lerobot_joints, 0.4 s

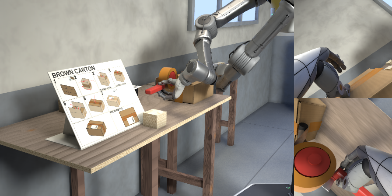R joints 66 3 -108 69 34 -95 -50, 652 -26 118, 82 -57 -1, -10 -14 -98, 16, tips 16 33 134, 25 67 135, 6 65 134, -11 64 130. L joints 41 -3 -96 64 -71 -51 124, 458 -326 139, 58 -57 -58, -42 41 -81, 42, tips 14 -24 131, 25 -82 135, 7 -82 135, -12 -83 131. Torso joints 844. Base. Camera 735 1703 485, -1 -97 -24, -100 1 0
{"right_j1.pos": 65.6, "right_j2.pos": 2.9, "right_j3.pos": -108.4, "right_j4.pos": 68.5, "right_j5.pos": 34.4, "right_j6.pos": -94.7, "right_j7.pos": -49.8, "right_grip.pos": 16, "right_thumb_x.pos": 15.7, "right_thumb_y.pos": 33.2, "right_thumb_z.pos": 134.1, "right_index_x.pos": 24.9, "right_index_y.pos": 66.8, "right_index_z.pos": 135.2, "right_middle_x.pos": 6.4, "right_middle_y.pos": 64.6, "right_middle_z.pos": 134.4, "right_ring_x.pos": -10.6, "right_ring_y.pos": 63.8, "right_ring_z.pos": 130.5, "left_j1.pos": 40.9, "left_j2.pos": -3.1, "left_j3.pos": -95.7, "left_j4.pos": 64.2, "left_j5.pos": -71.2, "left_j6.pos": -51.4, "left_j7.pos": 124.2, "left_grip.pos": 40, "left_thumb_x.pos": 14.5, "left_thumb_y.pos": -23.9, "left_thumb_z.pos": 131.1, "left_index_x.pos": 24.6, "left_index_y.pos": -81.8, "left_index_z.pos": 135.1, "left_middle_x.pos": 6.9, "left_middle_y.pos": -82.0, "left_middle_z.pos": 135.5, "left_ring_x.pos": -11.5, "left_ring_y.pos": -82.6, "left_ring_z.pos": 131.3, "t1.pos": 843.7, "forward.pos": 0.0, "left.pos": 0.0, "turn_left.pos": 0.0}

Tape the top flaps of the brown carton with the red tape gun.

{"right_j1.pos": 64.2, "right_j2.pos": 2.0, "right_j3.pos": -109.7, "right_j4.pos": 65.7, "right_j5.pos": 33.8, "right_j6.pos": -93.2, "right_j7.pos": -49.9, "right_grip.pos": 1, "right_thumb_x.pos": 10.7, "right_thumb_y.pos": 59.1, "right_thumb_z.pos": 124.9, "right_index_x.pos": 23.5, "right_index_y.pos": 51.1, "right_index_z.pos": 129.4, "right_middle_x.pos": 6.2, "right_middle_y.pos": 51.5, "right_middle_z.pos": 128.3, "right_ring_x.pos": -10.6, "right_ring_y.pos": 61.9, "right_ring_z.pos": 129.4, "left_j1.pos": 40.8, "left_j2.pos": -3.2, "left_j3.pos": -96.3, "left_j4.pos": 62.9, "left_j5.pos": -72.6, "left_j6.pos": -51.9, "left_j7.pos": 126.0, "left_grip.pos": 56, "left_thumb_x.pos": 12.1, "left_thumb_y.pos": -7.6, "left_thumb_z.pos": 131.3, "left_index_x.pos": 24.5, "left_index_y.pos": -81.9, "left_index_z.pos": 135.5, "left_middle_x.pos": 6.9, "left_middle_y.pos": -81.7, "left_middle_z.pos": 135.4, "left_ring_x.pos": -11.5, "left_ring_y.pos": -82.5, "left_ring_z.pos": 131.3, "t1.pos": 843.3, "forward.pos": 0.0, "left.pos": 0.0, "turn_left.pos": 0.0}
